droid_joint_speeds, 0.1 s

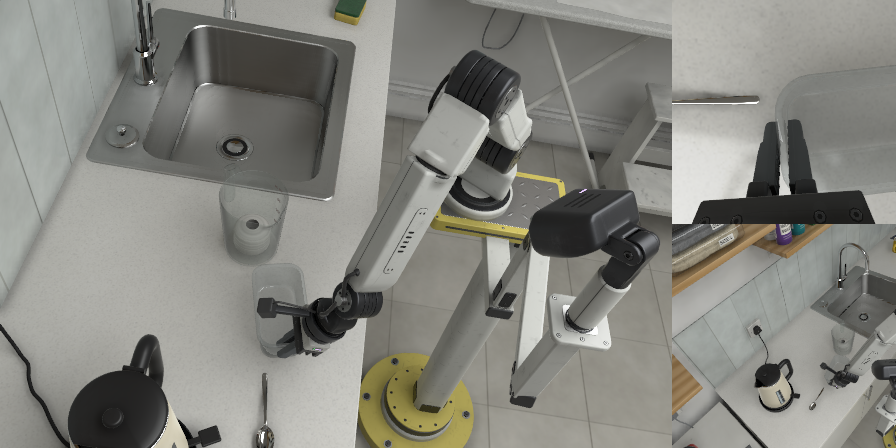R joints -58 35 115 -67 26 -78, 415 353 957, 50 5 -87, 26 -96 9, 7. Camera 404 868 1941, -3 -62 -78, -99 -11 13

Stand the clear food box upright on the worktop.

[0.01, -0.01, 0.02, -0.08, -0.04, 0.09, 0.42]
